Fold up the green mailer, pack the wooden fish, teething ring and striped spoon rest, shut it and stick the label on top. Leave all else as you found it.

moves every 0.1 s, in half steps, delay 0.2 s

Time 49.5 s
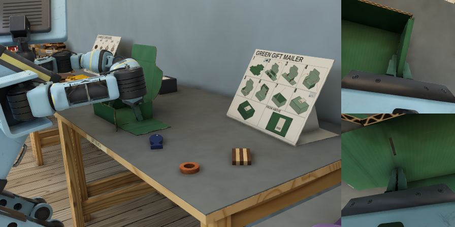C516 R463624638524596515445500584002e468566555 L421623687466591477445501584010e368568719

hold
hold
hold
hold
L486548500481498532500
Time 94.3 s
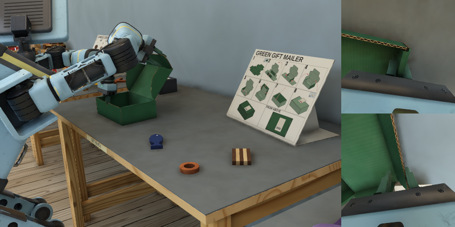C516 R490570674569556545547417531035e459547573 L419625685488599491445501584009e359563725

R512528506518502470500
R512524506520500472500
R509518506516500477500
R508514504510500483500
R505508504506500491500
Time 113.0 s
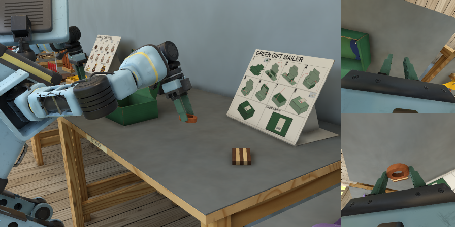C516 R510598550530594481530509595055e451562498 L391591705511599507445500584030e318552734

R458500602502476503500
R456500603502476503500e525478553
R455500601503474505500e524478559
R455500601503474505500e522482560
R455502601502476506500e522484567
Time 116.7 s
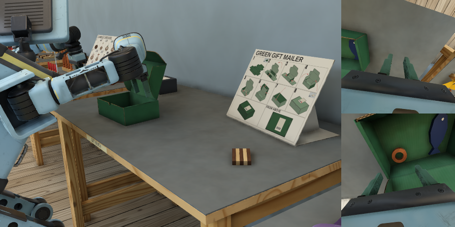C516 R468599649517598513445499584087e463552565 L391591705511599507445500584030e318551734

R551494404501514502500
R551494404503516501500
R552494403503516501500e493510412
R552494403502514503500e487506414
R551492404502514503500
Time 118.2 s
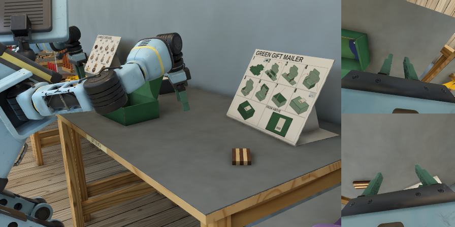C516 R510593570517598512483491598087e455561504 L391591705512599507445500584030e318551734

R559506409496536498500
R557514424493548493500
R554520444488560489500
R548524457486564490500
R546526461486564490500e515494526
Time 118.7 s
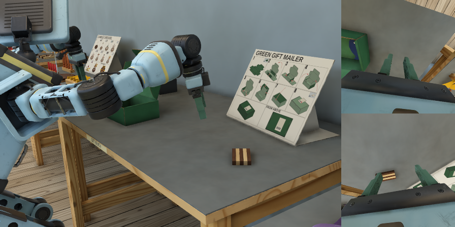C516 R524593545522597505511493599087e452563500 L391591705511599507445500584030e318552734

R545526459485564489500e520494532
R542524459485566489500e523494540
R541526460486564490500
R542524462486564490500
R538524464486560490500
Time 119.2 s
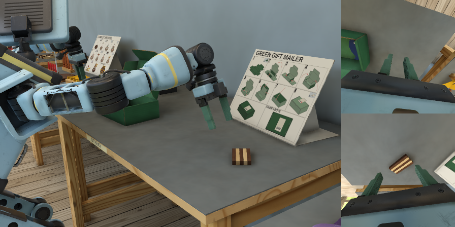C516 R537600533525594476566501575087e457562508 L391591705511599507445500584030e318552734

R535524466486556490500
R527542472490546492500
R519568482493532493500
R510568490495516496500
R505550497499506498500
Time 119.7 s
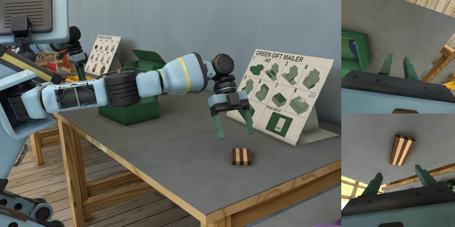C516 R546608523514588454595501530087e465565527 L391591705511599507445500584030e318552734

R501526502
hold
hold
R500500500
hold
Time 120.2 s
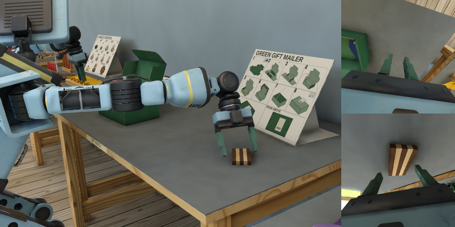C516 R548619522512587451597499522087e466570530 L391591705511599507445500584030e318552734

R502506499
R503516498
R505522497
R505524497
R503516498
R500506500500498500500
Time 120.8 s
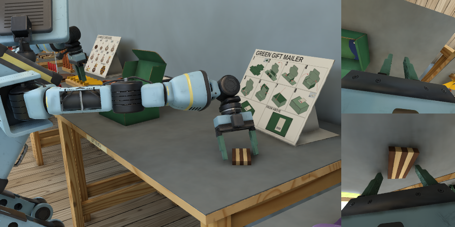C516 R548623522512587451597499523087e467571531 L391591705511599507445500584030e318552734

hold
R502506499500500500460 L502500499
hold
hold
hold
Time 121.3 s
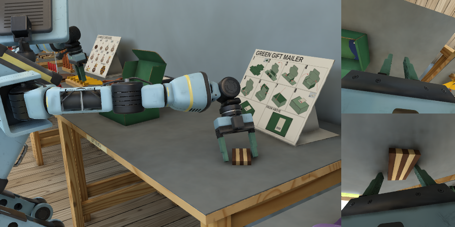C516 R548623521511586451597500523075e467572532 L391591705512599507445500584030e318552734

hold
hold
R503506501501500497492
hold
hold
hold
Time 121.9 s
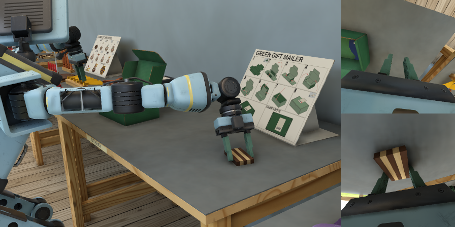C516 R548623521512586451597500523054e467572532 L391591705511599507445500584030e318552734

hold
R503490501
R503472501
R502438499500500500500
R497412502 L498500501502502499500
R482404517501494502500
R467414530502486503500 L500500500
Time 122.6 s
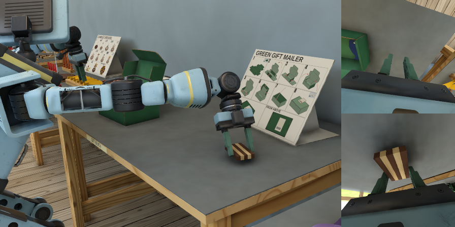C516 R549617521512586451597499523054e467569532 L392591705511599507445500584030e318552734

R453444542504480502500
R444474553505478504500
R434490560506476505500
R427494570507472507500e478496450
R420496574507470507500e483498461
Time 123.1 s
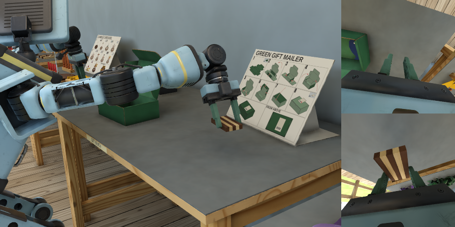C516 R539599531517588455593500536054e462561520 L391591705512599508446500584030e318552734

R417498577507468507500e487502470
R418498578507468507500e491502480
R418498578507468507500e493500486
R418498578507468507500e495496493
R418498578507468507500e498492501
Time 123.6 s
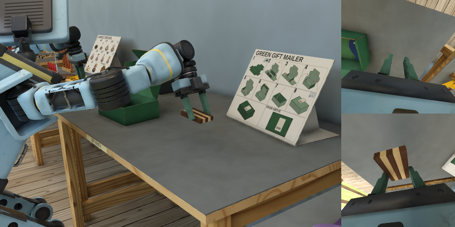C516 R518597550524591467579501561054e458561510 L391591705512599508446500584030e318551734

R418496578507468507500
R416498579507468507500
R416498579507468507500
R415498580507468507500
R415496580507468507500
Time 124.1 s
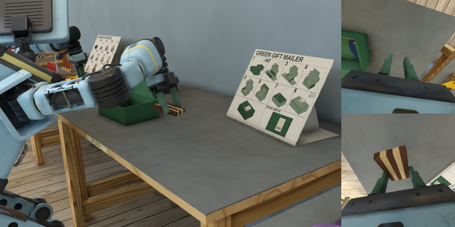C516 R497596571527594480558500582054e458559510 L391591705512599508446500584030e318552734

R415496578507468507500e512482538
R415496578507468507500e511478541
R415496580507468507500e513480551
R416496579507468507500e514484556
R415496578507468507500e513486561
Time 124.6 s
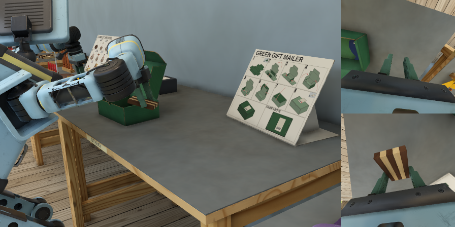C516 R474594592526596494531497595054e461555519 L391591705512599508446500584030e318552734

R416496579507468507500e511484565
R423496582506466505500e508482572
R437496589505464504500e506488583
R459498599501460502500e502492595
R479498607497458499500e497494599
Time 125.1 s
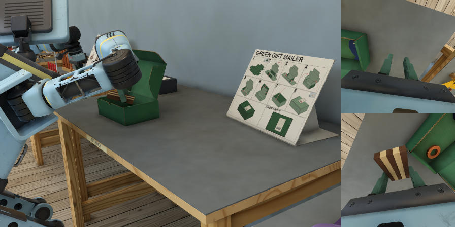C516 R452593614521598508501492600054e464550537 L391591705512599508446500584030e318551734

R497498609495458496500e491498601
R505500610494458495500e486500597
R507500609494458495500e480500594
R507512599497462495500
R508542575497470495500
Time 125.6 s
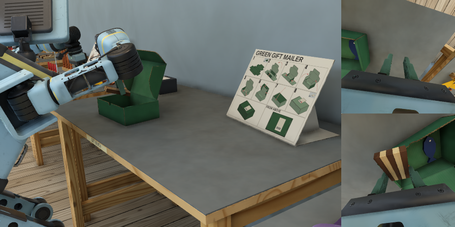C516 R447593642517598511463496593054e463549564 L391591705512599508446500584030e318551734

R508568548498482497500
R508586522499492498500
R505584504
R501568497
R499552498
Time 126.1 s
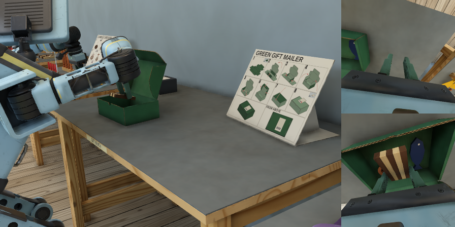C516 R448606660517598512442500582054e460556580 L391591705512599508446500584030e318551734

R500544500
R502540499
R502532499
R500522500500500500512
R500518500
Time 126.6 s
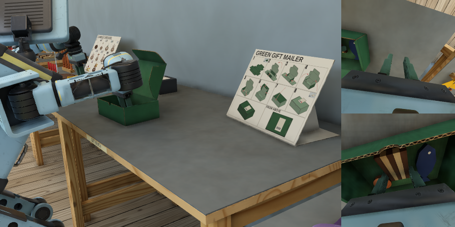C516 R448621660517598512442500582054e461564580 L391591705512599508446500584030e318551734

hold
hold
R502502499
hold
hold
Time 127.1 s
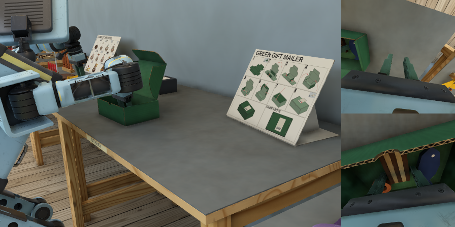C516 R448624660517598512442500582066e461566580 L391591705512599508446500584030e318551734

R500488500
R500470500e500478493
R500440500e497462492
R499418498500502500494
R496400498503504501500
R492400496503510501500
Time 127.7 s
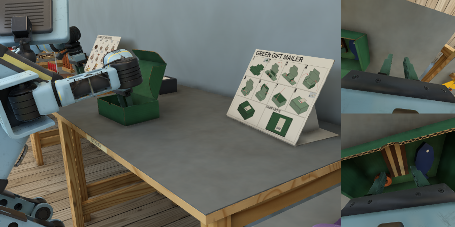C516 R448615660517598512443500582066e461562580 L391591705512599508446500584030e318552734

R482408488505530504500
R469424480507550507500
R465436478508558509500
R468444478507554507500
R477460484506540505500e488464494
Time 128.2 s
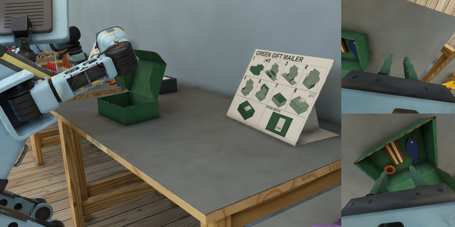C516 R443590657518598512467494594060e458549578 L391591705512599508446500584030e318552734

R486476490504526502500e493476493
R494490495
R496498498501504502500
R500500500
R501500502500500500500
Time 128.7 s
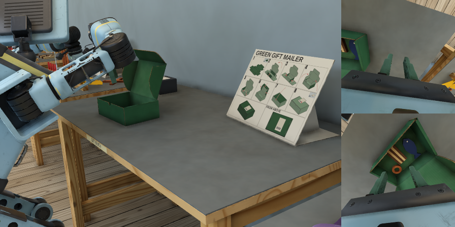C516 R439583654518598512494489599060e456542577 L391591705512599508446500584030e318552734

hold
R500502500 L500502500
Re500496500 Le500496500
Re502492499 Le500490500
hold
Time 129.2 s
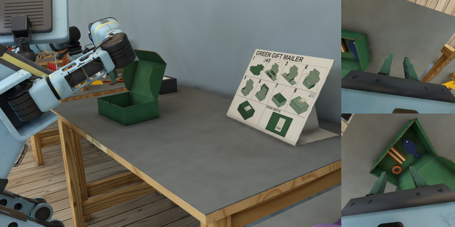C516 R439583654518598512494489599060e456542577 L391591705512599508446500584030e318552734

Re501488497 L501502502e497484499
Re501484497 Le496480498
R501500502e501480497 Le497476499
Re502482499 Le497478499
Re501478497 Le497476499
